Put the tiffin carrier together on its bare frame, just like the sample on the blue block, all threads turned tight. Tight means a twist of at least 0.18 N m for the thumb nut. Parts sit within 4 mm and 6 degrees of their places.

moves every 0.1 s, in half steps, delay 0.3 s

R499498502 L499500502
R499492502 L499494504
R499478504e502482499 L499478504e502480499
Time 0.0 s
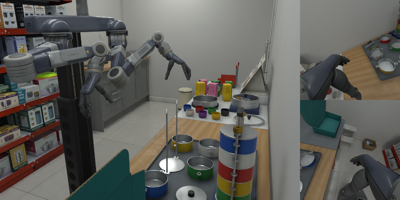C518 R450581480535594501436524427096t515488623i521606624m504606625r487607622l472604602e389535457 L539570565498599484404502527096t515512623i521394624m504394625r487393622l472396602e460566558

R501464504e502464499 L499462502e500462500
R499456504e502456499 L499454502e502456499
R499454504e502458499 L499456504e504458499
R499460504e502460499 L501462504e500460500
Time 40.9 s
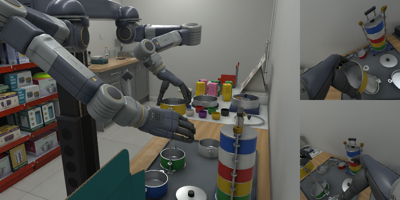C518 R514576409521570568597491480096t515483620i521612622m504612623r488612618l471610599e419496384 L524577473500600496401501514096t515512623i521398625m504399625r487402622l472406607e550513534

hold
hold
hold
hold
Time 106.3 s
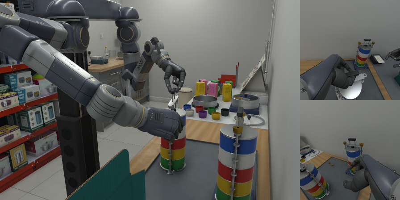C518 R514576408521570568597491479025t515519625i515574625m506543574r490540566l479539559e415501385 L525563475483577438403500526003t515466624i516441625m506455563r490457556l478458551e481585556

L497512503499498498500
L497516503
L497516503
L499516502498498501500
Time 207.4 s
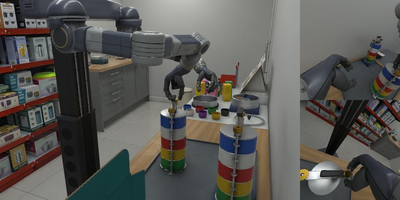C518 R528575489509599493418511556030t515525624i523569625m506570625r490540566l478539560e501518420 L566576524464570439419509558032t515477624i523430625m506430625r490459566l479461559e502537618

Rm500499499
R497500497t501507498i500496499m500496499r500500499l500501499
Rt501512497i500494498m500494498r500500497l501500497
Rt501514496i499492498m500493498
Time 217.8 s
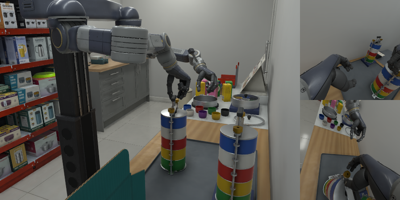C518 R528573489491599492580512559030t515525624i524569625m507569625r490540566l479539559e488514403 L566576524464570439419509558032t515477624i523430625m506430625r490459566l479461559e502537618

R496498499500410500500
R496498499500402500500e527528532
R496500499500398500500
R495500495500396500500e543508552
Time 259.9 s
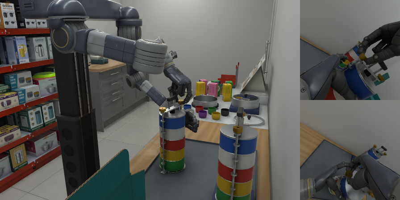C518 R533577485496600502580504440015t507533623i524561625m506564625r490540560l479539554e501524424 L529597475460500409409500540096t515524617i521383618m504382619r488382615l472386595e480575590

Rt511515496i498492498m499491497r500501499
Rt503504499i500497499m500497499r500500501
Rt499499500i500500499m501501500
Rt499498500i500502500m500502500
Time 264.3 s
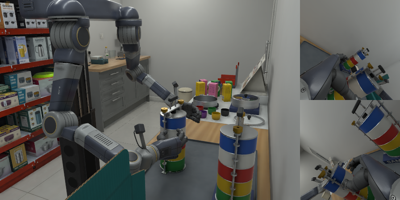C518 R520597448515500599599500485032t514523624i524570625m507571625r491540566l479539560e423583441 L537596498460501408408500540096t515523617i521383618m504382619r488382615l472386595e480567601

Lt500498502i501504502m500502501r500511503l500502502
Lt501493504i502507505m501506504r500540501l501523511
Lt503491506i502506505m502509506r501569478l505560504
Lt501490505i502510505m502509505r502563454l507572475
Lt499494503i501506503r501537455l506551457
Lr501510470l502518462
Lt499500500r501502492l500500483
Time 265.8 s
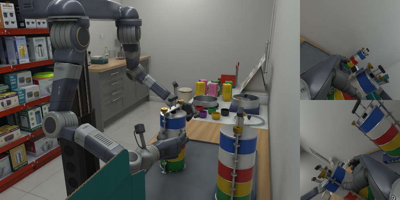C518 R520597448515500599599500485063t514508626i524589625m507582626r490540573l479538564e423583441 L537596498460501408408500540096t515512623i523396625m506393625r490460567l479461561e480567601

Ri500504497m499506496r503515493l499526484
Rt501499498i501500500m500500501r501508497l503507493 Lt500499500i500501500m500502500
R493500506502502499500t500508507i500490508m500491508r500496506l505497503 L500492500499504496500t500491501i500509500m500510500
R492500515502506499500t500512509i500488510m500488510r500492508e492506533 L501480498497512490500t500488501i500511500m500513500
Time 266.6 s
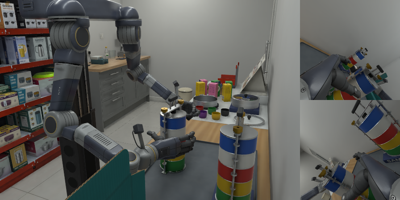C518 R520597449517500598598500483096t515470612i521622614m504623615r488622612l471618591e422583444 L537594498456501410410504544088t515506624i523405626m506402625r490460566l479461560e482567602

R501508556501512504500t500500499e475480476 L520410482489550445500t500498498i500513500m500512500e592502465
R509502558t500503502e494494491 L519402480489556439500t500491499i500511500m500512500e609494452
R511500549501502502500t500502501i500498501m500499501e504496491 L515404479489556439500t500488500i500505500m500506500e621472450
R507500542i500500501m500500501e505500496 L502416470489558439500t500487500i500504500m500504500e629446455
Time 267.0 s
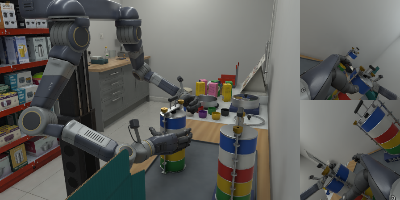C518 R520596455525500597597499475096t515473615i521617617m504618618r488618615l471615595e410575427 L539585497442508419422523559063t515496625i523418625m506417625r490460566l479461560e492567600

R499500534t500502500i500499500e501502502 L487428460491558436500t500488500m500503500e625430449
R489498522t500501501i500501500m500500499e496498499 L472444452495556435500t500498500i500503500e610426439
R482498511t501500501m500500499e490494494 L461458446497556435500t501490498i500508499m500508498r500500498l500500498e593422431
R485498504t500499501e495496495 L451474441499554434500t499500500i500499500m501500500r501500500l501500500e580422422
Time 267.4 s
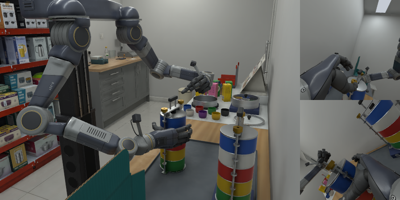C518 R522597467528500596596501472096t515476616i521616618m504617619r488618615l471614595e409574426 L541566493422538449474554580043t515485624i523428625m506427625r490460566l479461560e519560590

Re499498498 L443488437501554434500t500490498i500503499m500503499r500500499l500500499e566424416
L437500436502552431500t499501501i500496501m500497501r500500501l500500501e553424407
R498500501 L431506436502552431500t500500501m500498501e541422400
L429508436502550433500e528422391
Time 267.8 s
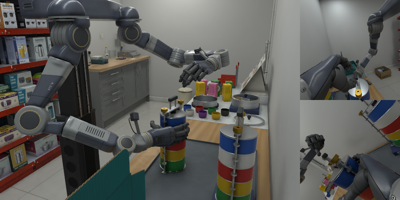C518 R520597470529500596596500471096t515477617i521617618m504617618r488618615l471614595e408573425 L535558482436575481538552577028t516476623i523433625m506433624r490460565l479461559e541543575

L432510440504548437500e513424389
L443516451502540448500
L458524466500528461500
L477536484500516477500
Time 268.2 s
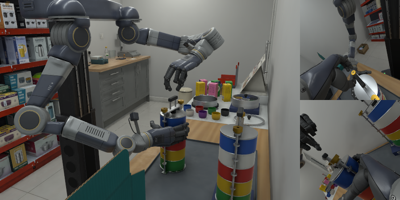C518 R520597470528500596596500472096t515476617i521617618m504617618r488618615l471614595e408573425 L522560468480598502584516551032t515476624i523430626m506430625r490460566l478461559e551525553

L491540498500506492500
L499524502
hold
hold
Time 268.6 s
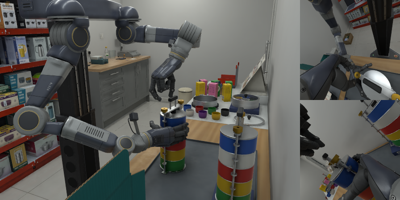C518 R520597469528500596596500472096t515476617i521617618m504617618r488618615l471614595e408573425 L514566459512599505594487530032t515477625i523430626m507430625r490460566l478461560e550517536

L497498503
hold
hold
hold
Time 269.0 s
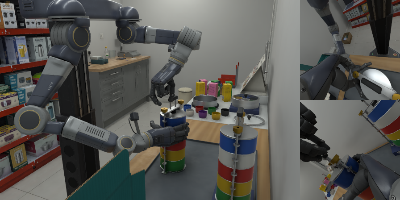C518 R520597470528500596596501472096t515476617i521617618m504617618r488618615l471614595e408573425 L514569459513599504594487530032t515477625i523430626m507430625r490460566l478461560e550519536

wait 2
L499500504
R499500504
hold
L499498502
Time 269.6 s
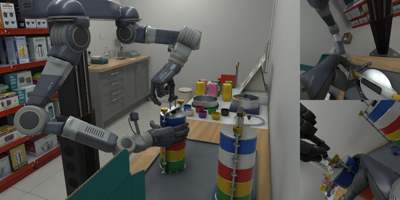C518 R520597469528500596596500472096t515476617i521617618m504617618r488618615l471614595e408573425 L514569459513599504594487530032t515477625i523430626m507430625r490460566l478461560e550519536

hold
L499500502t500499500i500501500m500501500
L501508502498500507500
L501516502495502512500
L501520504496502509500e499522513
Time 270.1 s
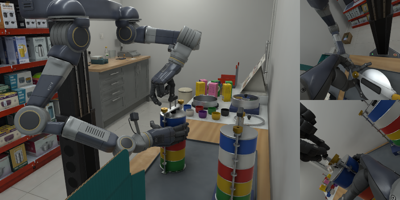C518 R520597470528500596596500472096t515476617i521617618m504617618r488618615l471614595e408573426 L514569459513599504594487530032t515477625i523430626m507430625r490460566l478461560e550519536

L501522504498500507500e499512504
L499524502
L499522502t500495500i500505500m500504500
L499512502i500506500m500505500
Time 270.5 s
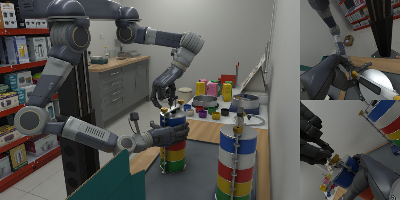C518 R520597470528500596596500472096t515476617i521617618m504617618r488618615l471614595e408573426 L515573459506600502595494529030t515476625i523431626m506431625r490460566l478461560e550523538

Lt500495500i500506500m500505500
L499500502t500495500i500506500m500505500
Lt500500499i500501500m500505500
Lt500494498i500504498m500502499
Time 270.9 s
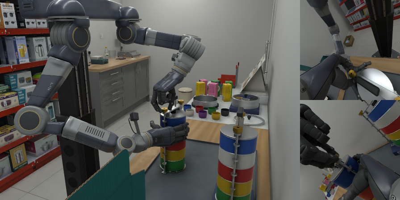C518 R520597470528500596596500472096t515476617i521617618m504617618r488618615l471614595e408573425 L515576459505600501595495530022t515472625i523435626m506434625r490460566l478461560e550525539

Lt502483495i499509497m499506497r500500497l501500498
Lt502477492i498512496m499509495
L499498502t502480494i498511497m499508497r500500497l501499497
Lm500508497r500500497l501500497
L499498502500504500500t503482494r500500497
L499498502500528500500m500507497r500500497l500500498
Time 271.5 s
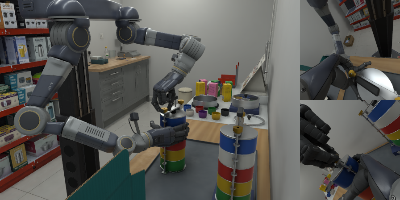C518 R520597470528500596596500472096t515476617i521617618m504617618r488618615l471614595e408573425 L515577459505600501595495530017t514469624i524437626m506438625r490460564l479461558e549525539

L499498502499554498500t503483495r500500497l500500498
L498500501499564498500e486484442
L499498502502564499500t501485495m500506497r500499497l500499498
L499498504502566499500
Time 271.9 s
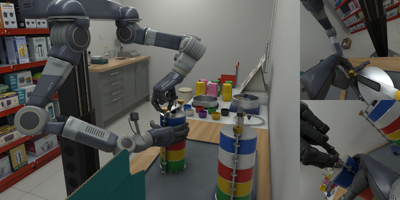C518 R520597470528500596596500472096t515476617i521617618m504617618r488618615l471614595e408573425 L515577459505600501599495515017t516469624i524436626m506438625r490460561l479461555e549525536

R499498502 L499498502500566500500t499484495m500505498l500499498
L499500502500566500500t499482494i498512496m500506498r499499499e476486449
L499498504499560498500t499479492i498514495m500507497l500499499
L499498504499536498500r500499499
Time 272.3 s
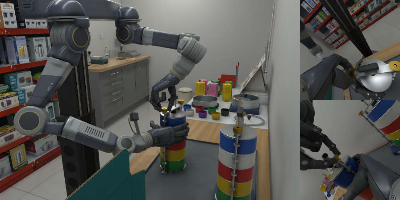C518 R520597470528500596596500472096t515476617i521617618m504617618r488618615l471614595e408573425 L514576459505600499594495465017t517469624i524436626m506439624r490459558l479460553e545523523

L501498502500512500500r500499499l500499499
L501498504m500508496r500498499
Lt499479492i498515495
Lt499480493i498514496
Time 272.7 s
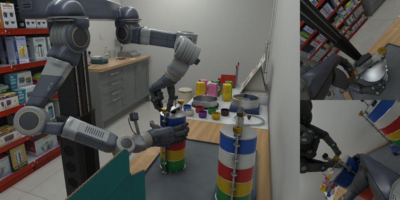C518 R520597469528500596596500472096t515476617i521617618m504617618r488618615l471614595e408573425 L514577459504600497576495435016t516468624i523436626m506439625r490459557l478459551e541521515

Lt500490497i499507498m500504499
Lt501500500i500499500m500500501r500501500
Lt500502500i500498500m500498500
Lt500503500i500497500m500497500
Lt499503500i500497500m500497500
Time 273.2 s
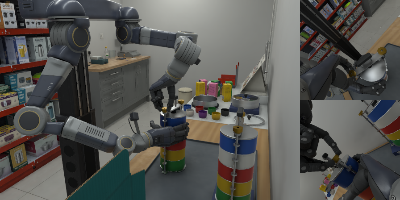C518 R520597470528500596596500472096t515476617i521617618m504617618r488618615l471614595e408573425 L514576459504600497576495435017t516469624i523436626m506438625r490457556l478458551e541521515

Lt500502500m500498500
hold
Lm500499499
hold
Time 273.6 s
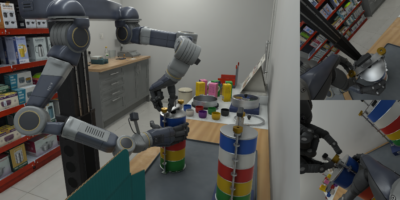C518 R520597470528500596596500472096t515476617i521617618m504617618r488618615l471614595e408573425 L515576459504600497576495435024t516472624i523432626m506435625r490458556l478458551e541521515

hold
Lr500500502l500501501
Lt499501500m500499501r500501504l500501503
Lt499502500m500498501l501503504
L499498502498478501500m500498501r500501506l501502505e509502516
L497494503498442501500t499502500m500498500
L497490503498418501500r500501504e530512564
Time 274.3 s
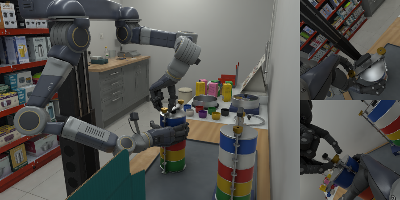C518 R520597470528500596596500472096t515476617i521617618m504617618r488618615l471614595e408573425 L515576459504600497576495435026t516473624i523431626m506433625r490459559l478459552e541521515

L499486504500412500500r500500502l500500502e531504568
L499486502500412500500r500500502e526508574
L496490499500414500500i500502499r500500502l500500503e521508569
L496502499500436500500t500492500i500507499m500509500e513510555
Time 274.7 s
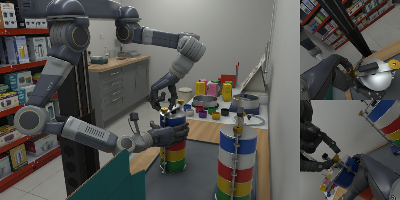C518 R520597470528500596596500472096t515476617i521617618m504617618r488618615l471614595e408573426 L514575459505600498597494476029t515475624i523431626m506431625r490460564l479461557e545522523

L499518504500472500500t500490500m500510500
L500520506t500496500m500505500
Lt500501500i500499500
L499504502500518500500t502491497i500503499m500503498r500500499l501500499
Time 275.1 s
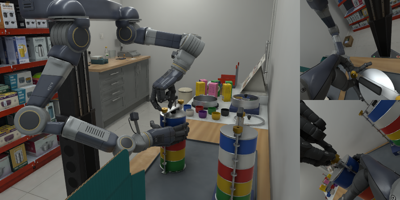C518 R520597470528500596596500472096t515476617i521617618m504617618r488618615l471614595e408573425 L514575459506600502595494529022t515472624i523435625m506435625r490460566l478461560e550524537

L499502502500546500500t502489497r500500497l501500498e491494461
L499500502500562500500t502489497i499506498m500505498l501500497
L499498502500566500500t501489498r500500497
L499500502500566500500t499489497i499508498m500505499r500499498l500499498e481486445
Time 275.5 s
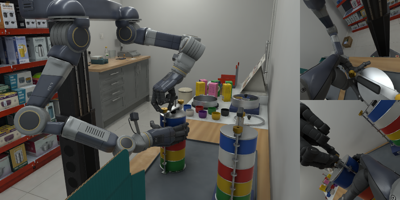C518 R520597470528500596596500472096t515476617i521617618m504617618r488618615l471614595e408573425 L514577459506600501598494520019t515470624i524436625m506438625r490460566l479461559e549525537

L499500504500566500500t498488497r500499498l500499498
L499498504499566498500t498487496i499509498r500499498
L499498504499564498500t498486495i499510497m499505498r500499498l500499498e477486454
L501500504500548500500t498485495
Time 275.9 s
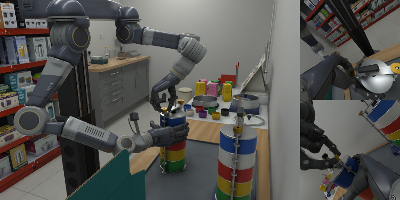C518 R520597469528500596596500472096t515476617i521617618m504617618r488618615l471614595e408573425 L514577459505600498595495470017t517469624i524435625m506439625r490459562l479461556e546523525

Lt498484494m500506497r499499498
Lt498483494i498511496l500500499
hold
Lt499482494i498512496m500507497r500500499l500500499
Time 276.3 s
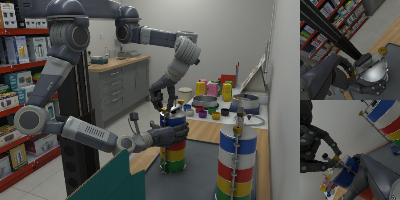C518 R520597469528500596596500472096t515476617i521617618m504617618r488618615l471614595e408573426 L514577459504600496576495435016t517469624i524436625m506439625r490458560l479459554e541521515

Lt499491498i499506499m500503499
Lt501500500i501500500m499500500r500500501l500500501
Lt500502500i500498500m500498500r500500501l500500501
Lt500503500i500497500m500497500
L499500504500502500500
hold
